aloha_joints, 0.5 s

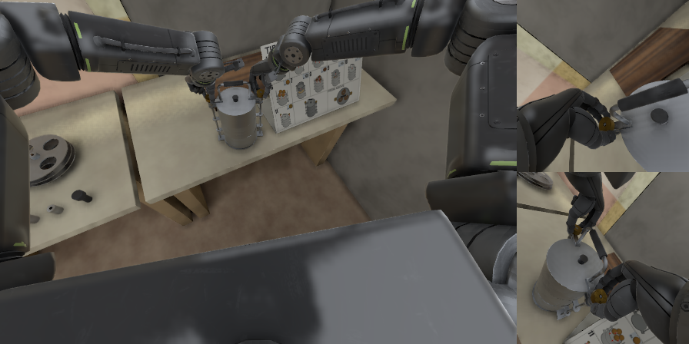R joints 107 35 -122 93 88 -33 26, 596 -104 205, -1 0 -100, 80 59 0, 20, tips 12 22 105, 20 55 105, 5 55 105, -8 34 55, -18 33 50. L joints 106 14 -121 87 69 -69 104, 603 53 205, 0 0 -100, -92 -38 0, 19, tips 13 -23 105, 20 -55 105, 5 -55 105, -8 -34 55, -18 -33 50. Torso joints 766. Base. Camera 118 -12 616, 45 -8 -89, -17 -98 0
[1.856, 0.244, -2.108, 1.526, 1.196, -1.203, 1.808, 0.24, 0.013, -0.023, 0.105, 0.020, -0.055, 0.105, 0.005, -0.055, 0.105, -0.008, -0.034, 0.055, -0.018, -0.033, 0.050, 1.863, 0.607, -2.131, 1.615, 1.528, -0.572, 0.449, 0.25, 0.012, 0.022, 0.105, 0.020, 0.055, 0.105, 0.005, 0.055, 0.105, -0.008, 0.034, 0.055, -0.018, 0.033, 0.050, 0.766, 0.000, 0.000, 0.000]

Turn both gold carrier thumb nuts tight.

[1.820, 0.483, -2.077, 1.535, 1.525, -0.597, 0.474, 0.03, 0.014, -0.045, 0.096, 0.018, -0.042, 0.101, 0.005, -0.043, 0.100, -0.008, -0.034, 0.051, -0.017, -0.033, 0.046, 1.863, 0.389, -2.104, 1.637, 1.138, -1.221, 1.816, 0.03, 0.015, 0.045, 0.097, 0.018, 0.044, 0.102, 0.004, 0.043, 0.100, -0.009, 0.034, 0.051, -0.017, 0.033, 0.046, 0.766, 0.000, 0.000, 0.000]
